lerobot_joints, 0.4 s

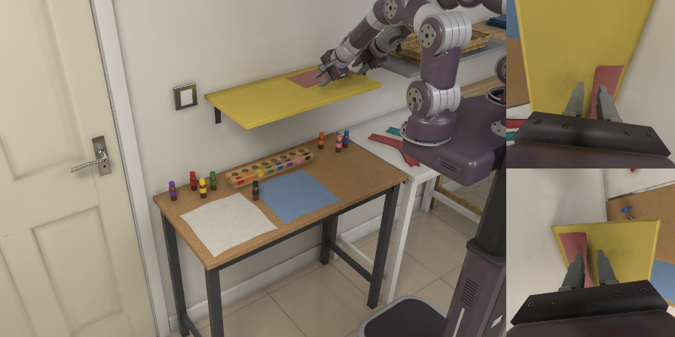R joints -17 3 63 67 -62 12 -15, 581 -78 395, 66 0 -75, -75 1 -66, 26. L joints -13 2 67 65 -53 11 -27, 582 102 393, 65 1 -76, 76 0 65, 26. Torso joints 895. Base. Camera -598 1159 1027, 71 -45 -54, -55 -84 -2
{"right_j1.pos": -16.5, "right_j2.pos": 3.5, "right_j3.pos": 63.5, "right_j4.pos": 67.1, "right_j5.pos": -62.1, "right_j6.pos": 12.2, "right_j7.pos": -15.4, "right_grip.pos": 27, "left_j1.pos": -13.2, "left_j2.pos": 1.7, "left_j3.pos": 66.6, "left_j4.pos": 65.0, "left_j5.pos": -53.2, "left_j6.pos": 11.3, "left_j7.pos": -27.3, "left_grip.pos": 28, "t1.pos": 895.3, "forward.pos": 0.0, "left.pos": 0.0, "turn_left.pos": 0.0}

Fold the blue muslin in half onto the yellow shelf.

{"right_j1.pos": -16.7, "right_j2.pos": 4.1, "right_j3.pos": 57.4, "right_j4.pos": 73.1, "right_j5.pos": -58.0, "right_j6.pos": 12.7, "right_j7.pos": -19.3, "right_grip.pos": 28, "left_j1.pos": -13.4, "left_j2.pos": 1.8, "left_j3.pos": 61.3, "left_j4.pos": 70.7, "left_j5.pos": -49.5, "left_j6.pos": 11.7, "left_j7.pos": -30.8, "left_grip.pos": 28, "t1.pos": 895.3, "forward.pos": -0.1, "left.pos": 0.0, "turn_left.pos": 0.0}
